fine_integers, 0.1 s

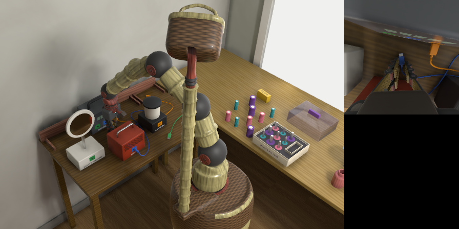R 599 187 806, 1 0 -100, 38 -92 0, 16. Base. Camera -784 827 2221, 61 -45 -65, -58 -81 2
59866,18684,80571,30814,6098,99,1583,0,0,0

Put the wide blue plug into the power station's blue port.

59751,18548,79657,30875,6076,-73,889,0,0,0
